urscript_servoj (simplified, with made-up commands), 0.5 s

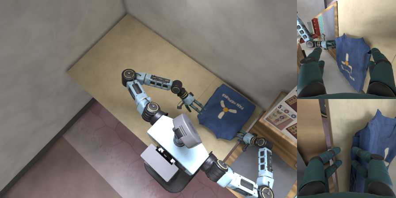R joints 35 72 -57 105 104 -61 -74, 405 -241 29, -2 56 -83, -2 83 56, 25, tips 19 -21 130, 19 20 130, -19 19 130, -19 -20 130. L joints 61 79 -78 141 106 -39 -42, 319 72 170, 3 -79 -61, -3 61 -79, 112, tips 19 66 131, 19 -66 131, -19 -66 131, -19 66 131. Torso joints 671. Base. Camera -130 -108 1700, 18 29 -94, 69 -72 -9
right: servoj([0.6085, 1.2639, -0.9898, 1.8337, 1.8184, -1.0672, -1.2971])
right: rq_move(198)
right: set_thumb([0.019, -0.021, 0.130])
right: set_index([0.019, 0.020, 0.130])
right: set_middle([-0.019, 0.019, 0.130])
right: set_ring([-0.019, -0.020, 0.130])
left: servoj([1.0663, 1.3763, -1.3561, 2.4539, 1.8553, -0.6887, -0.7334])
left: rq_move(0)
left: set_thumb([0.019, 0.066, 0.131])
left: set_index([0.019, -0.066, 0.131])
left: set_middle([-0.019, -0.066, 0.131])
left: set_ring([-0.019, 0.066, 0.131])
set_torso([0.671])
set_base([0.000, 0.000, 0.0000])

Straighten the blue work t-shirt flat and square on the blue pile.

right: servoj([0.6360, 1.2320, -1.0082, 1.8736, 1.7184, -1.0839, -1.1959])
right: rq_move(200)
right: set_thumb([0.019, -0.021, 0.132])
right: set_index([0.019, 0.020, 0.131])
right: set_middle([-0.019, 0.020, 0.131])
right: set_ring([-0.019, -0.020, 0.131])
left: set_thumb([0.019, 0.065, 0.131])
